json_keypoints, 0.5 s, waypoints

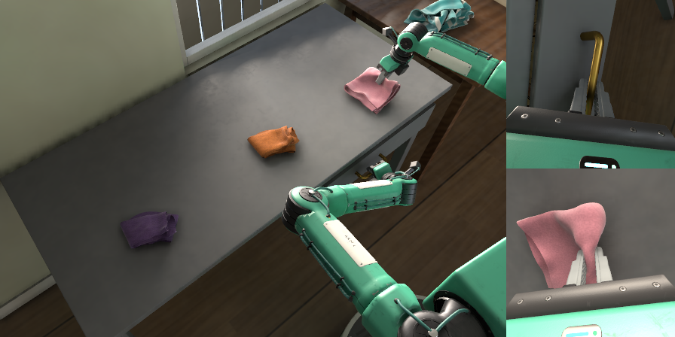R 814 -340 811, 22 10 -97, 12 -99 -8, 14. L 585 -148 667, 74 -22 -63, -66 -11 -74, 12. Base. Camera 97 578 1842, 50 -27 -83, -50 -87 -2
{"right": {"points": [788.3, -352.7, 927.3, 812.3, -323.7, 812.1, 816.4, -357.3, 809.5]}, "left": {"points": [495.8, -122.5, 742.8, 574.3, -150.1, 654.9, 595.5, -146.6, 678.5]}, "base": [0.0, 0.0, 0.000]}

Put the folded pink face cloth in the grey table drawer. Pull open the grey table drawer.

{"right": {"points": [769.3, -332.8, 1017.1, 789.8, -315.0, 899.4, 793.1, -343.0, 899.1]}, "left": {"points": [436.5, -130.0, 753.0, 505.5, -158.7, 658.2, 525.9, -155.7, 676.0]}, "base": [0.0, -0.3, 0.001]}
